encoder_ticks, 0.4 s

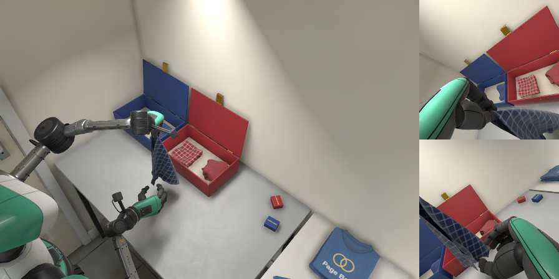R joints 30 22 -51 130 -22 -76 126, 498 24 205, 63 68 -37, 74 -67 0, 26, tips 15 26 124, 21 67 125, 4 67 125, -12 68 121, -28 70 109. L joints 113 16 -79 75 53 -113 69, 596 90 370, 0 24 -97, -88 -46 -11, 0, tips 15 -42 125, 21 -52 126, 4 -50 125, -13 -47 122, -27 -49 110. Torso joints 226. Base. Camera 136 -615 1205, 50 47 -73, 68 -73 -1
2392,2296,1468,3528,1794,1186,3480,26,15,26,124,21,67,125,4,67,125,-12,68,121,-28,70,109,3338,2224,1152,2905,2648,766,2835,0,15,-42,125,21,-52,126,4,-50,125,-13,-47,122,-27,-49,110,226,0,0,2048

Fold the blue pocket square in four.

2409,2251,1442,3480,1769,1185,3487,26,15,26,124,21,67,125,4,67,125,-12,68,121,-28,70,109,3336,2225,1152,2905,2648,767,2836,0,17,-64,115,20,-39,121,5,-45,123,-13,-47,122,-27,-49,110,227,0,0,2048
